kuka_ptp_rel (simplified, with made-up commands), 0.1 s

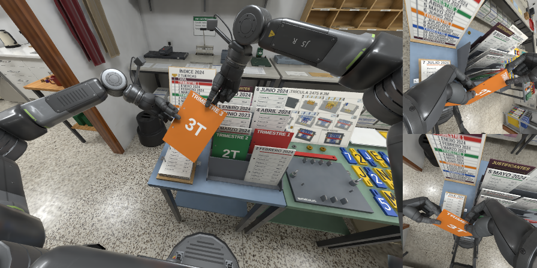R joints 112 17 -93 75 -64 82 -95, 461 43 352, -51 48 -71, 75 -15 -64, 0, tips 15 39 125, 24 54 125, 6 54 126, -11 42 56, -22 42 51. L joints 87 61 -82 98 130 -61 62, 441 147 300, -44 -86 -27, -74 17 65, 0, tips 15 -38 124, 24 -50 126, 6 -51 124, -10 -40 64, -21 -39 58. Torso joints 375. Base. Head 8 45. Camera 74 13 599, 70 10 -71, 14 -99 0

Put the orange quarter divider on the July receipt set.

R: PTP_REL {A1 0.06, A2 0.08, A3 0.06, A4 -0.26, A5 0.07, A6 0.23, A7 -0.27}
R: GRIP(2.5)
R: SET_thumb({thumb_x 0.0, thumb_y -1.3, thumb_z -0.8})
R: SET_index({index_x 0.1, index_y 1.0, index_z -1.1})
L: PTP_REL {A1 -0.41, A2 0.54, A3 -0.04, A4 0.63, A5 -0.06, A6 0.33, A7 -0.22}
L: SET_ring({ring_x 0.0, ring_y 0.0, ring_z -2.2})
